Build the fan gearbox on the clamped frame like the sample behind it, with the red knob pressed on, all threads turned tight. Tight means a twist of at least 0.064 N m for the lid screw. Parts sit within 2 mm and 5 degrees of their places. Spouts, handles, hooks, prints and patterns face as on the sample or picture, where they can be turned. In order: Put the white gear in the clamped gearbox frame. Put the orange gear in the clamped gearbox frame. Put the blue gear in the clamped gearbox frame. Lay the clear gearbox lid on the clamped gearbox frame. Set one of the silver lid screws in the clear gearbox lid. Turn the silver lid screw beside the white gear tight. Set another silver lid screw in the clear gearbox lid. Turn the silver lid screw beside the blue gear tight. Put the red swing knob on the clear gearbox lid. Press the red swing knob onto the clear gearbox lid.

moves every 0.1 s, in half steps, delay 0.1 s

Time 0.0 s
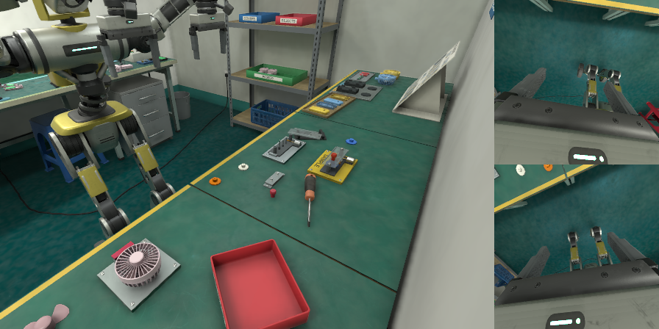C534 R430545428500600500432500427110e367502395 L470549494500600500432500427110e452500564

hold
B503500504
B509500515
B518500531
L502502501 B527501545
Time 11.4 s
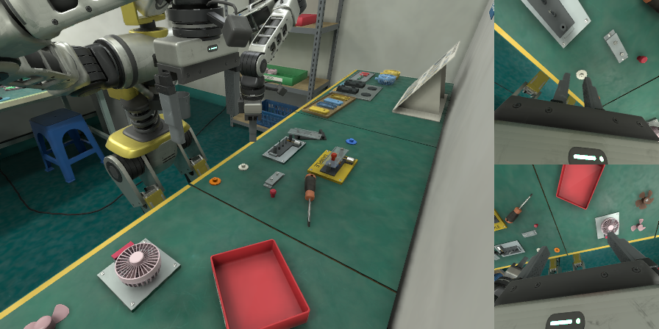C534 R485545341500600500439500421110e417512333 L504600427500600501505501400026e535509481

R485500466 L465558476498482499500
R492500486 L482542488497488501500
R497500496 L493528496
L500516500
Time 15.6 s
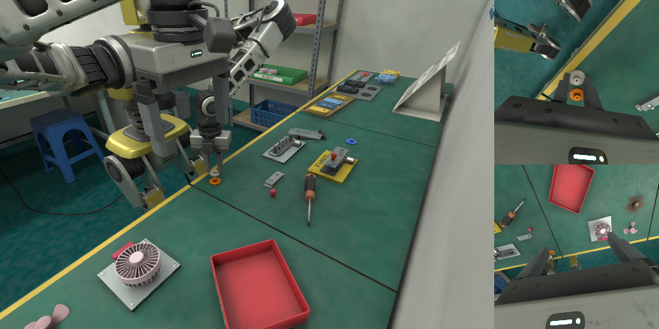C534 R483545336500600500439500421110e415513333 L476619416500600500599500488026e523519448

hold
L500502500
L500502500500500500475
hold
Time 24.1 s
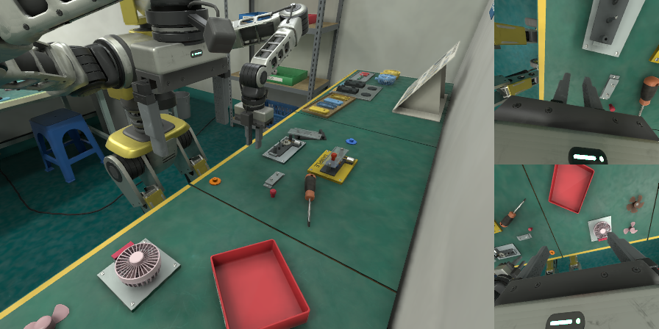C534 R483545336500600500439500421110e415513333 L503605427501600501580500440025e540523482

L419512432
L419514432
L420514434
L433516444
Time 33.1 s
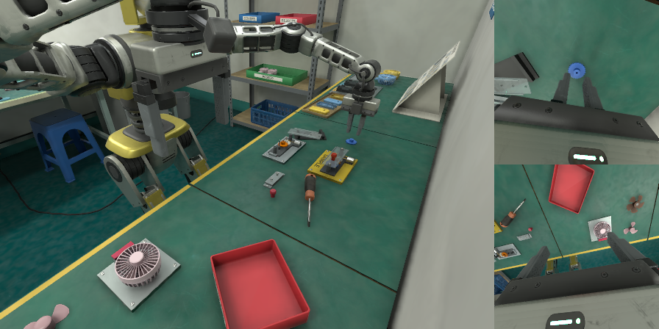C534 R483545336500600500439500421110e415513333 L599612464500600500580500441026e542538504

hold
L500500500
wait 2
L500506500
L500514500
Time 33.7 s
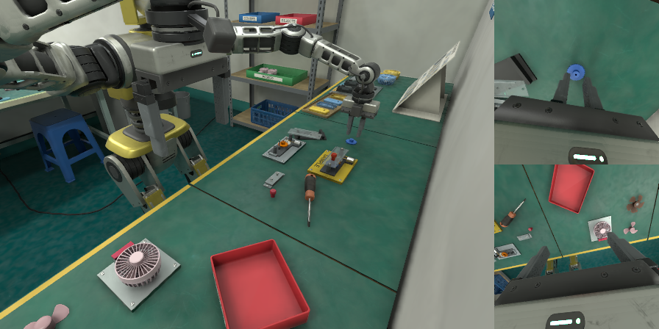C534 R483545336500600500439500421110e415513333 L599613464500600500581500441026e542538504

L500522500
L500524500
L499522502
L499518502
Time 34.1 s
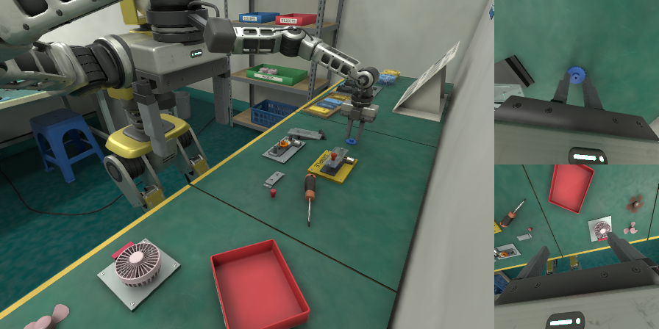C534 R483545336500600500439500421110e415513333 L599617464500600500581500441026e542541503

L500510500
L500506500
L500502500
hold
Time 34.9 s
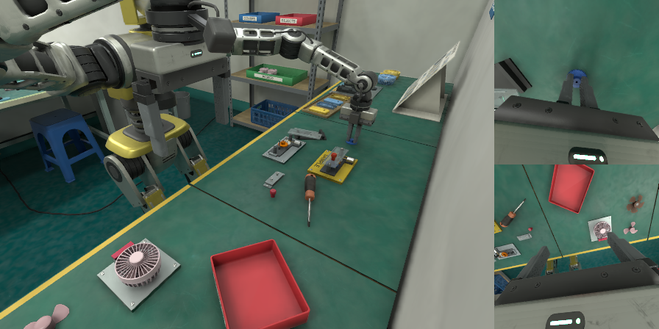C534 R483545336500600500439500421110e415513333 L599619464501600500580499440014e542541503

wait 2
L500488500e504490497
L498474499e500476504
L490452497e498466515
L477438496e498464529
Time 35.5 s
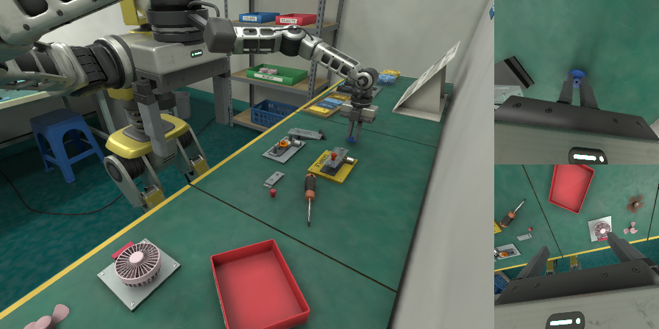C534 R483545336500600500439500421110e415513333 L598614464501600500580499440014e542537504

L445448488
L416464478
L399478476
L393482474501498503500
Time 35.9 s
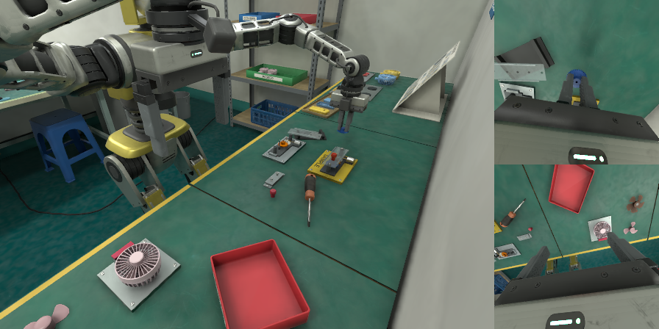C534 R483545336500600500439500421110e415513333 L582605460501600500580499440014e539530515

L391486473
L391488473
L388492474e494484510
L388494474e497484501
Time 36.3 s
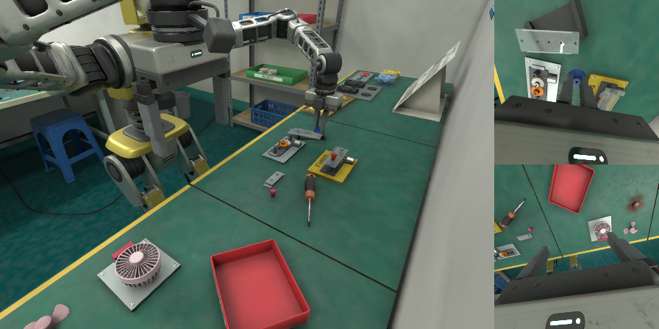C534 R483545336500600500439500421110e415513333 L555602453501600500580500441014e538527520

L391498473e501490489
L394500473e505492480
L410502477e506492478
L427504482
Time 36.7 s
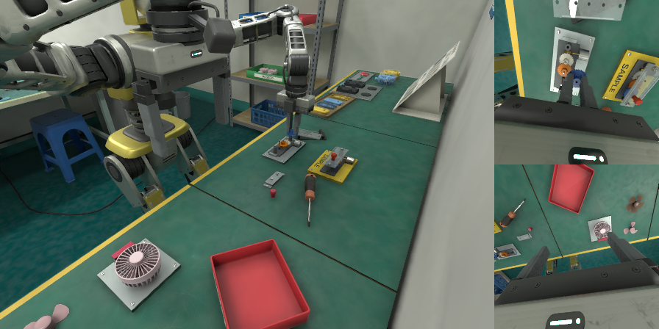C534 R483545336500600500439500421110e415513333 L536602448500600500580500441014e538524516

L457512490
L482520495
L496516500
L500506500
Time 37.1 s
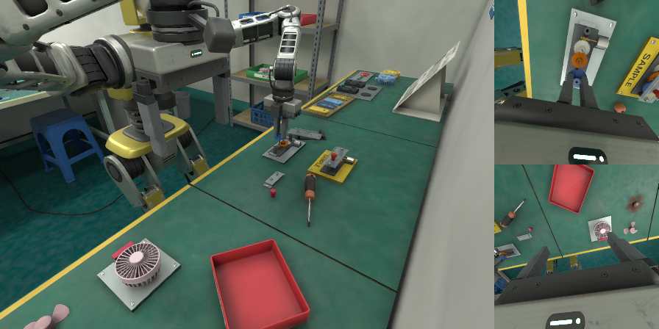C534 R483545336500600500439500421110e415513333 L530605447500600500580500441014e539525514

hold
hold
L500500500500498500500
L500502500500492500500
L501506498500492500500
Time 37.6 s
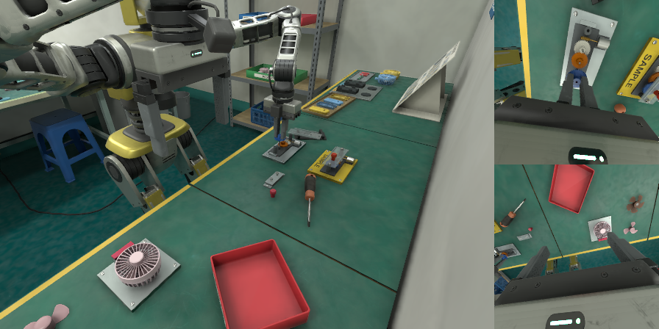C534 R483545336500600500439500421110e415513333 L530605446500600500583500444014e539525514

L501508498
L500510500
L500510500
L500510500
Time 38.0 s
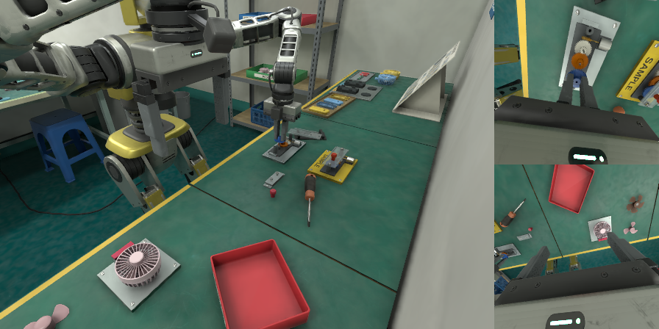C534 R483545336500600500439500421110e415513333 L530607446500600500583500444014e540526513

L500510500
L500510500
L500510500
L500510500
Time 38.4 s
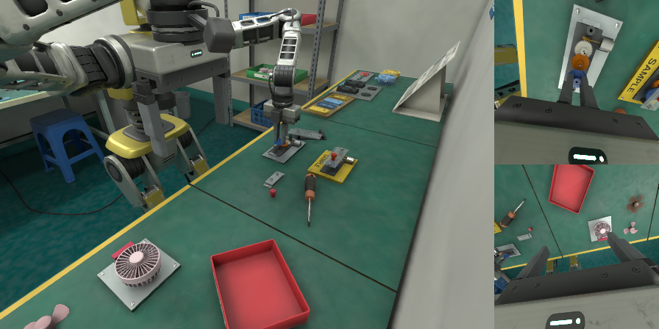C534 R483545336500600500439500421110e415513333 L530610446500600500583500444014e540527512

L500510500
L500510500
L500510500
L500510500
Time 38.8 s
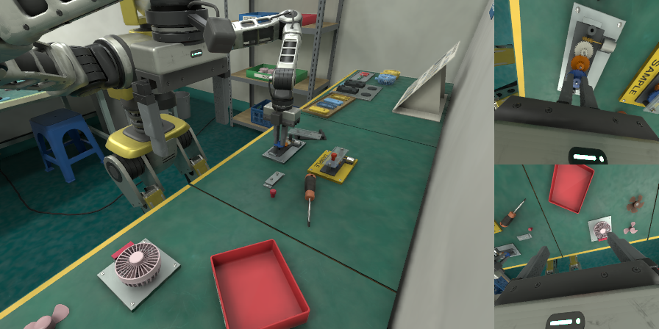C534 R483545336500600500439500421110e415513333 L530612446500600500583500444014e540528512

L500510500
L500506500500500500510
hold
hold
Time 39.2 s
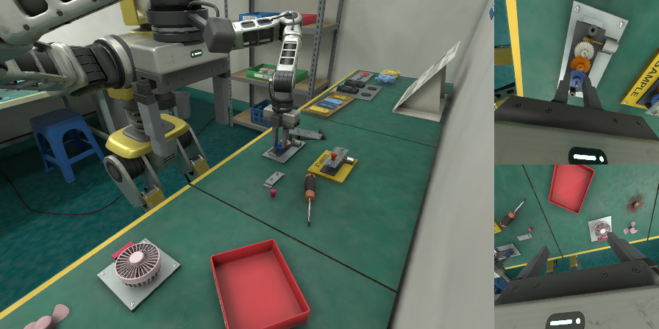C534 R483545336500600500439500421110e415513333 L530613446500600500583500444024e540529512

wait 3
L500490500
L502478501500498500500
L504462505500490500500
L512452511500478500540e491476525
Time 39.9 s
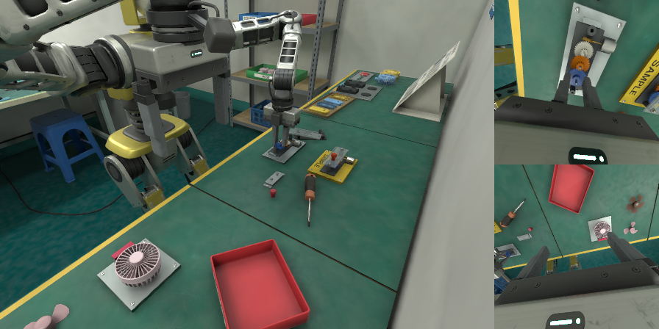C534 R483545336500600500439500421110e415513333 L530610447500600500584500445024e540527513

L523464524500458500540e488482534
L535482536500438500531e486496542
L541496541500428500500e484506549
L544498541500424500500e485508544
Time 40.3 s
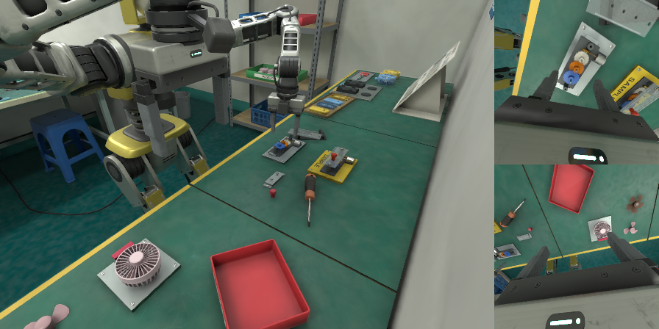C534 R483545336500600500439500421110e415513333 L536603453500600500598500479067e536526522

L543500542500424500500e483506543
L543500542500424500500
L543500542500422500500
L543500542501422498500
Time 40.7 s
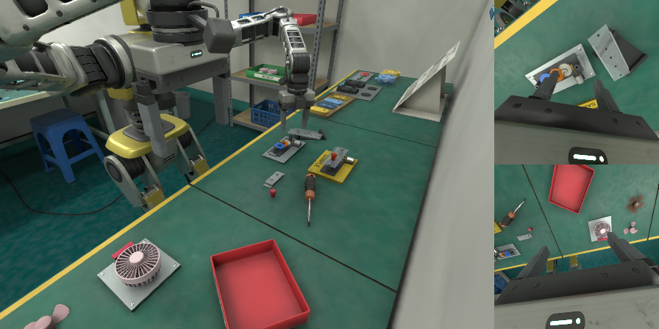C534 R483545336500600500439500421110e415513333 L546603463500600499590500543067e532528531

L543502542501424498500
L543506542500426500500
L535522536500436500500
L527536526500452500500
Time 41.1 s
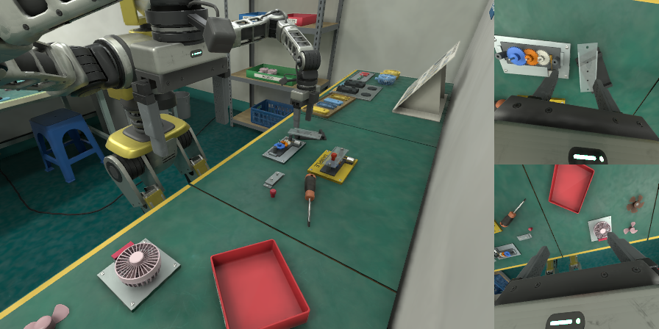C534 R483545336500600500439500421110e415513333 L554604471500600500559500581067e529531537

L515534515500474500500
L506524506500490500500
L502514501
hold
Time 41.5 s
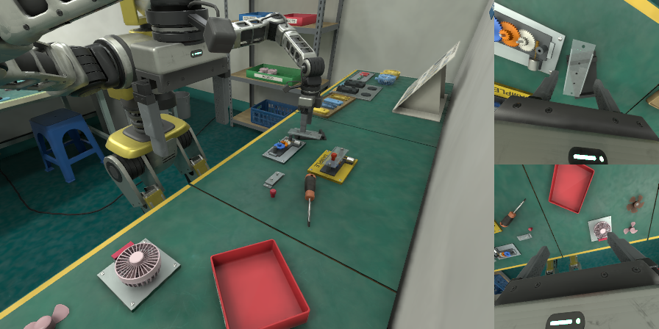C534 R483545336500600500439500421110e415513333 L557611474500600500543500590067e530532537

hold
hold
L498510499
L498522499
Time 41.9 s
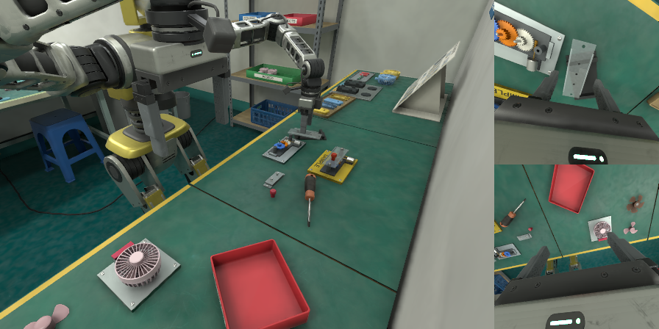C534 R483545336500600500439500421110e415513333 L557612474500600500544500590067e530533537

L500528500
L501524498500502500500
L500516500
L500506500
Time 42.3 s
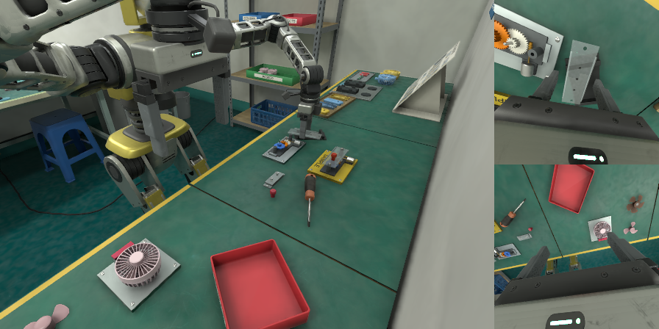C534 R483545336500600500439500421110e415513333 L557617474500600500545500590067e531534535

L500502500
L500500500500500500460
L500500500500500500460
L500500500500500500460
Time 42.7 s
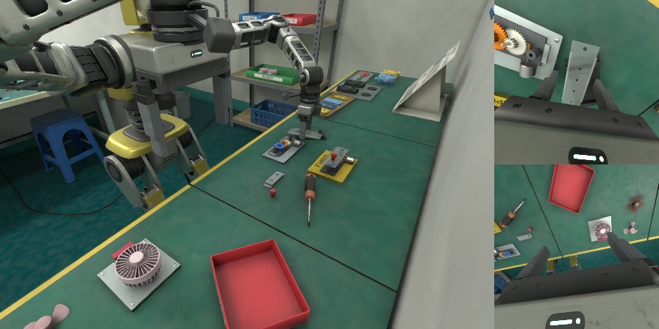C534 R483545336500600500439500421110e415513333 L557617474500600500545500590041e531534535

L500500500500500500460
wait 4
L500490500
L500474500
L499452497500502500500
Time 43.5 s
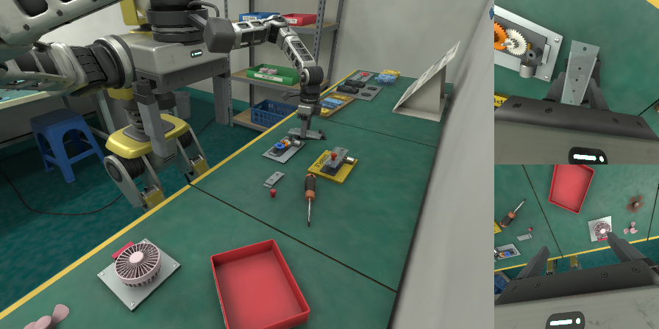C534 R483545336500600500439500421110e415513333 L557614474500600500545500590041e530533536

L494438494500510500500
L483448486500532500500
L474466476502556501500
L467484468502572501500
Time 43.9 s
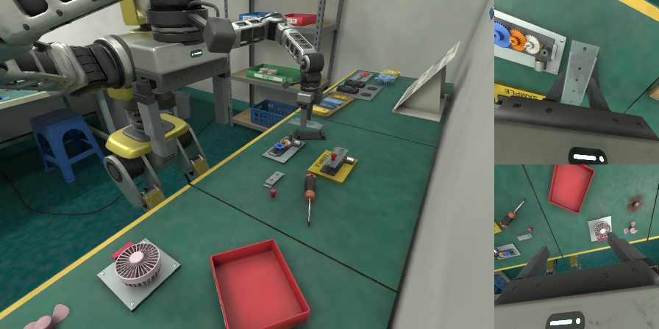C534 R483545336500600500439500421110e415513333 L554604472500600500559500581041e530531537

L462496465500578500500
L462500465500580500500
L462500465500580500500e514490476
L460500464499580502500e514488471
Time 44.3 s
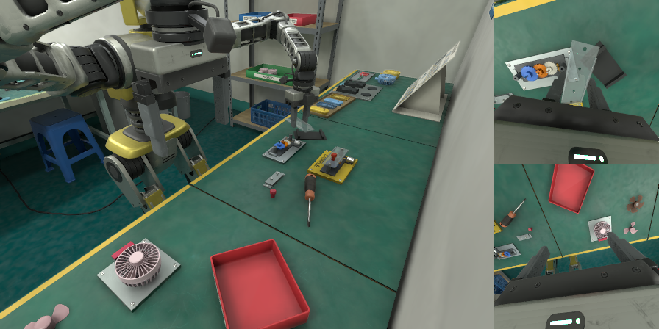C534 R483545336500600500439500421110e415513333 L547603464500600501594499534041e533530531

L460500464499582502500e514490471
L462500465500582500500e514492471
L462500465500580500500e515496465
L466502470500570500500e512494470
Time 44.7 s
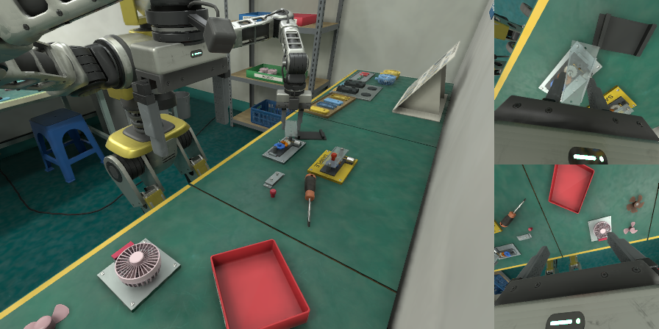C534 R483545336500600500439500421110e415513333 L538603456500600500596500473041e536528524

L472506475500556500500
L485514485500534500500
L494520494499514502500
L498516499499504502500
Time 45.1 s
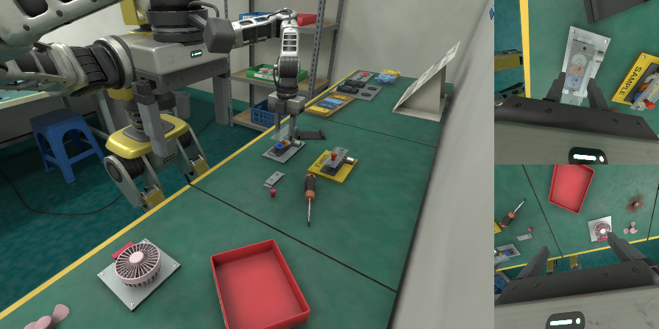C534 R483545336500600500439500421110e415513333 L533605452500600500581500441041e538528520

hold
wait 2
L500500500
L500502500
L501506498
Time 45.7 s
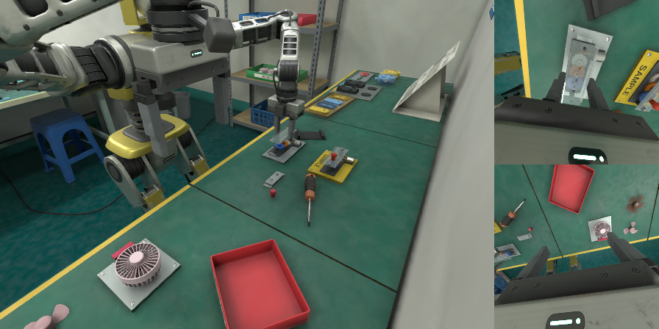C534 R483545336500600500439500421110e415513333 L533607452500600500580500440041e538529520

L501508498
L500508500
L500508500
L500510500
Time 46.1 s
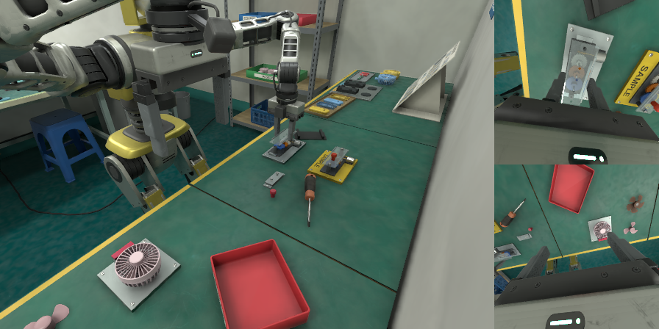C534 R483545336500600500439500421110e415513333 L533608451500600500580500440041e538530519

L500510500
L500508500
L500508500
L500508500
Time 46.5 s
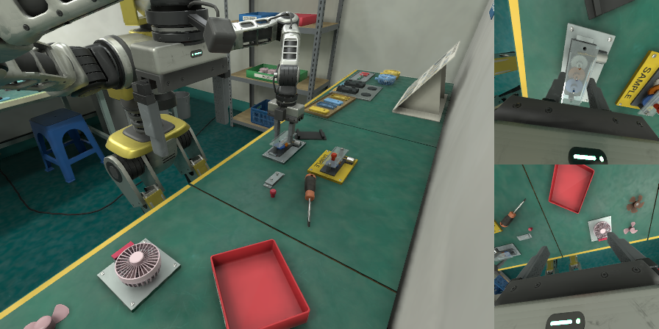C534 R483545336500600500439500421110e415513333 L533610451500600500580500440041e538530519

hold
hold
L500500500501500498515
hold
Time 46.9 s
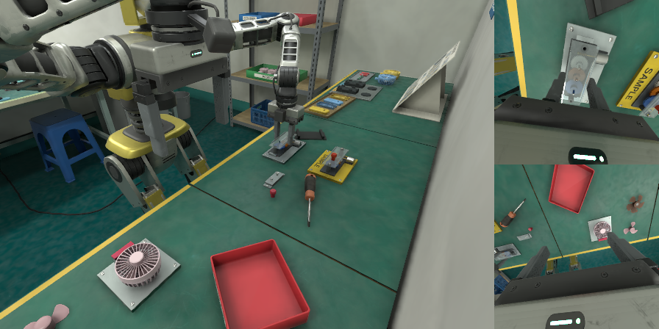C534 R483545336500600500439500421110e415513333 L533611451500600500580500440046e538531519

L500500500500500500500
L500500500
L500498500
L500488500
L499476497500496500500
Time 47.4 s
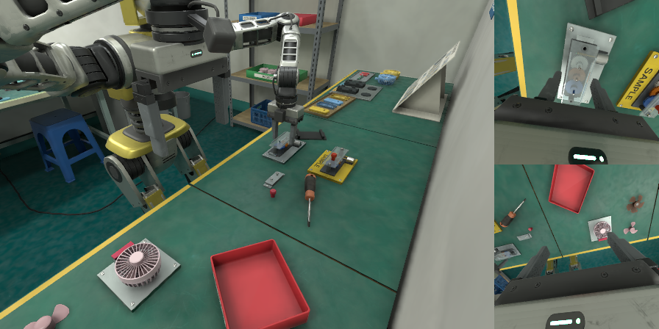C534 R483545336500600500439500421110e415513333 L533610451500600500580500440056e538530519

L495466488500478500500
L493462476500454500468
L491474458500424500500e509480459
L489492446500402500500e513484441
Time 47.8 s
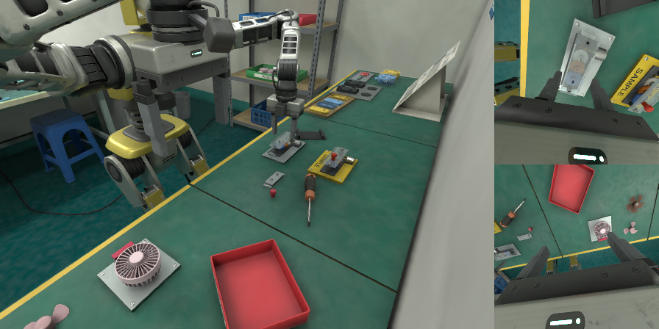C534 R483545336500600500439500421110e415513333 L532603447500600500593500462027e539527514

L488500440500392500500e512494433
L486502439498388499500e509496439
L488500440498388499500e506496437
L488500440500388500500e503496437
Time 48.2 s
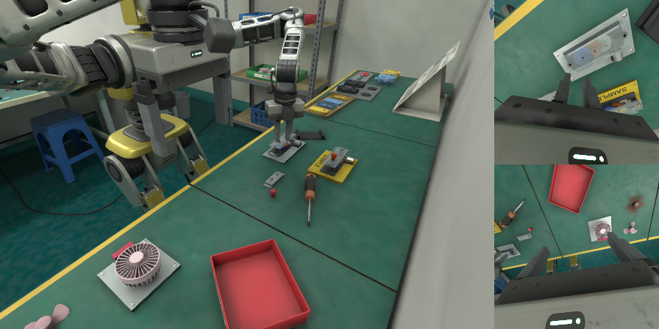C534 R483545336500600500439500421110e415513333 L529603433500600500586500551024e541525500

L488502440500388500500e500496438
L485506441498388499500e497500439
L485512441498388499500e495502440
L487520442500390500500e492508436
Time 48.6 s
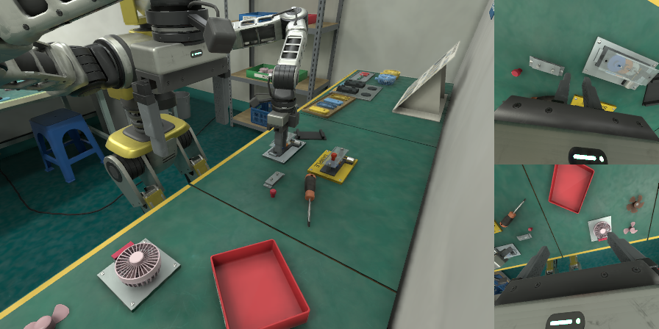C534 R483545336500600500439500421110e415513333 L527604421501600500530500595024e541525486

L490526448500402500500e491510442
L492528457498420499500
L494528474498452499500
L498524492500480500500
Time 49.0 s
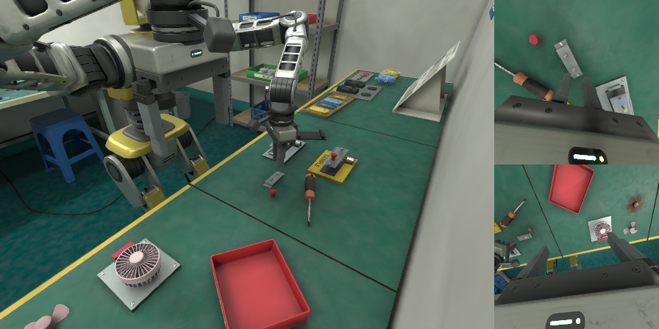C534 R483545336500600500439500421110e415513333 L525610411500600500464500593024e539528476

L500514500
L500506500
hold
hold
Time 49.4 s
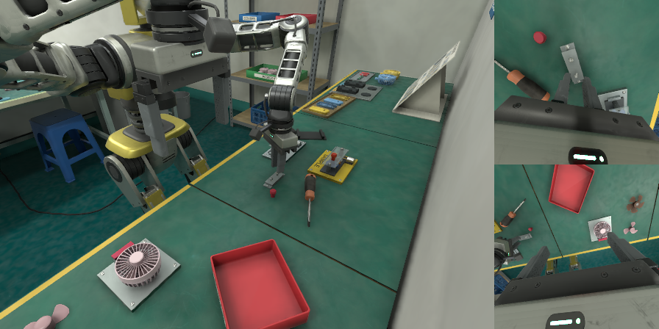C534 R483545336500600500439500421110e415513333 L524612410500600500460500592024e539529475

L500506500
L502514501
L502518501
L502516501
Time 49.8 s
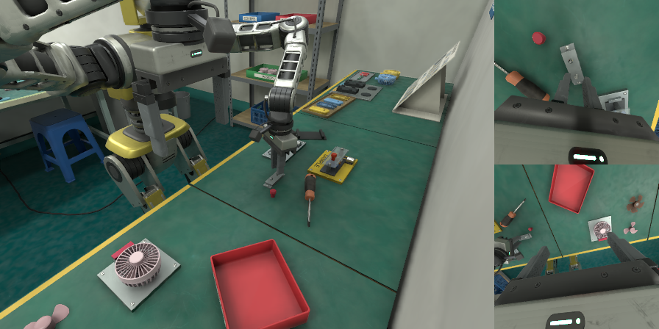C534 R483545336500600500439500421110e415513333 L525614410500600500460500592024e539531475

L500512500
hold
hold
L500500500498500499476
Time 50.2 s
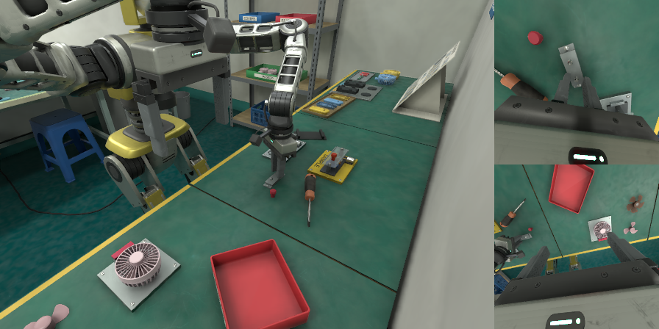C534 R483545336500600500439500421110e415513333 L525616411500600500460500592024e539532474

hold
hold
hold
hold
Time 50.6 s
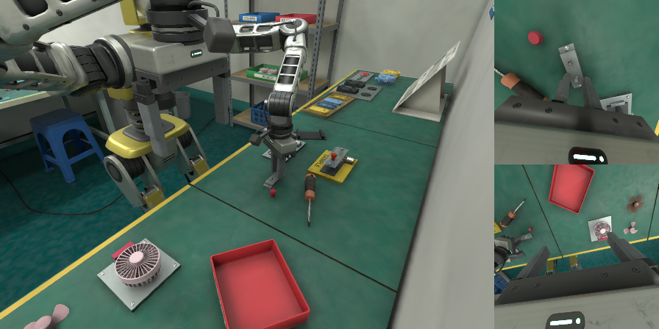C534 R483545336500600500439500421110e415513333 L525616411501600500460501592015e539532475

hold
hold
hold
L500490500
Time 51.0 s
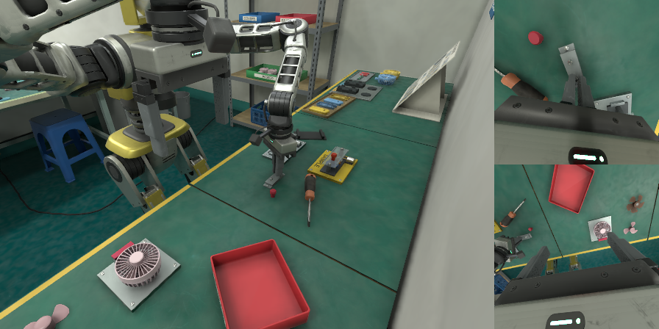C534 R483545336500600500439500421110e415513333 L525616411501600500461501592007e539532475

L500476500
L502456505500496500500
L505442516502492501500
L513444535502482501500
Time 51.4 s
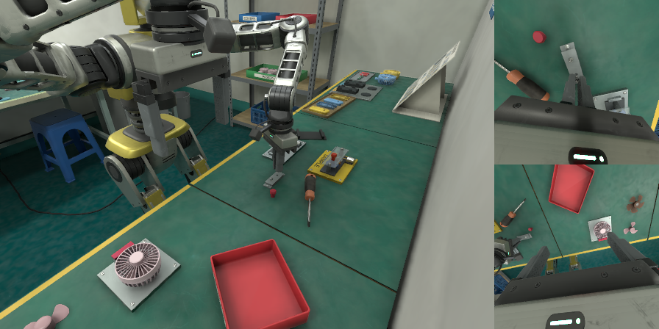C534 R483545336500600500439500421110e415513333 L525609411501600500459501591007e540527478

L518456554499472502500
L522470567499468502500
L523482573502466501500
L523492573502464501500
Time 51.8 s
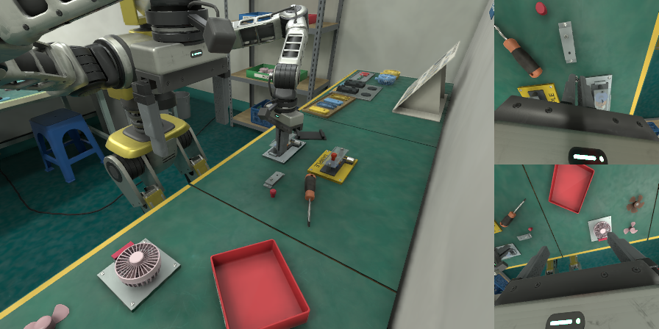C534 R483545336500600500439500421110e415513333 L530600426500600500438500578007e541523493

L524498571500464500500
L524502571500464500500e492496571
L524500571501464498500
L524500571503464499500
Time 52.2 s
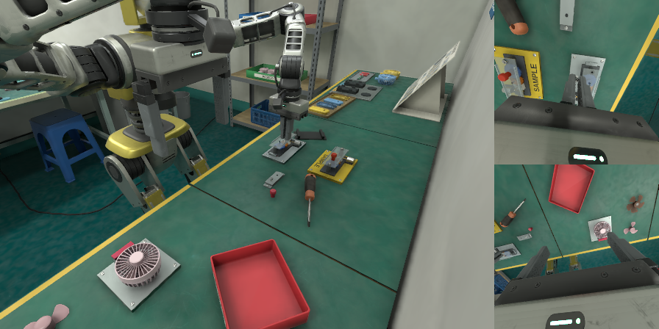C534 R483545336500600500439500421110e415513333 L535600441500600499419501558007e539522510

L523500573502464501500
L524500571500464500500
L525502567500466500500
L518510554500474500500
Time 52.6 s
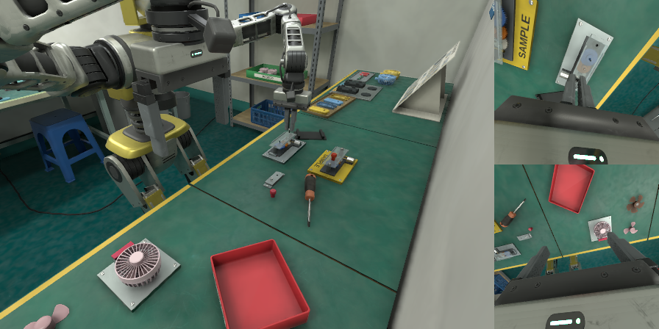C534 R483545336500600500439500421110e415513333 L539600455500600500407501537007e535525526

L513518539500480500500
L506524522
L502524508
L502514501
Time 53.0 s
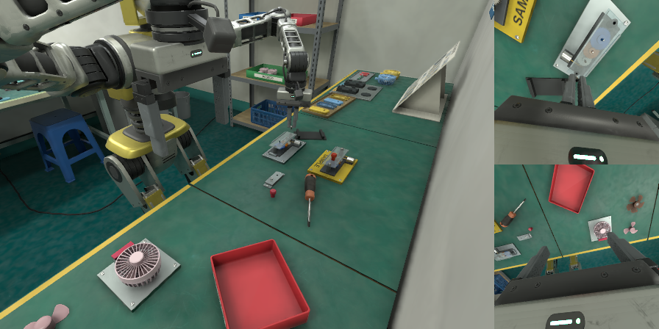C534 R483545336500600500439500421110e415513333 L541604463500600499403500526007e533528531

hold
L500500500
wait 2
L500502500500498500500
L498504499
